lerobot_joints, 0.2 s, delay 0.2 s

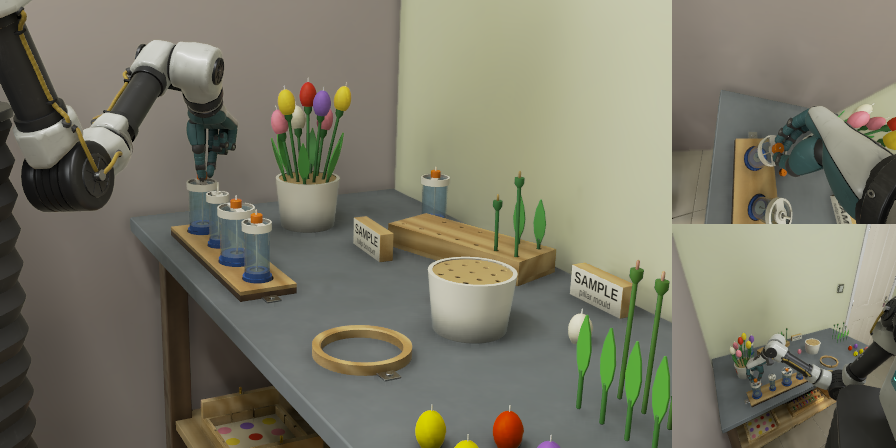R joints 13 9 107 18 -83 -9, 496 -238 126, 1 3 -100, 97 25 2, 10, tips 15 34 124, 24 60 126, 6 56 125, -10 42 59, -22 41 53. Torso joints 443. Base. Camera -978 -1010 523, 90 32 -29, 34 -94 1
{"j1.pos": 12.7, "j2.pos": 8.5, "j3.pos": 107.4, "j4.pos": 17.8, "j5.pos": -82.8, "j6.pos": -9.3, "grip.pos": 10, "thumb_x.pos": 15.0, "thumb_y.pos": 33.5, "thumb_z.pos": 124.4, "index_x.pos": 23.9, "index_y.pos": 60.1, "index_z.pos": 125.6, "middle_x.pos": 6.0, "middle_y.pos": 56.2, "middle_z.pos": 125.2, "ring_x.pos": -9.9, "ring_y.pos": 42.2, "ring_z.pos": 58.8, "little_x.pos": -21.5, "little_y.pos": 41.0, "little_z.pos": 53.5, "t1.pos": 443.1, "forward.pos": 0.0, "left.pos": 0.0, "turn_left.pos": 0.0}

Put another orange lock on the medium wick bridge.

{"j1.pos": 12.5, "j2.pos": 8.3, "j3.pos": 106.7, "j4.pos": 17.7, "j5.pos": -81.8, "j6.pos": -9.6, "grip.pos": 0, "thumb_x.pos": 15.8, "thumb_y.pos": 40.2, "thumb_z.pos": 122.7, "index_x.pos": 22.7, "index_y.pos": 55.8, "index_z.pos": 124.4, "middle_x.pos": 5.7, "middle_y.pos": 54.1, "middle_z.pos": 124.2, "ring_x.pos": -9.9, "ring_y.pos": 41.7, "ring_z.pos": 58.5, "little_x.pos": -21.3, "little_y.pos": 40.9, "little_z.pos": 53.5, "t1.pos": 443.1, "forward.pos": 0.0, "left.pos": -0.1, "turn_left.pos": 0.0}
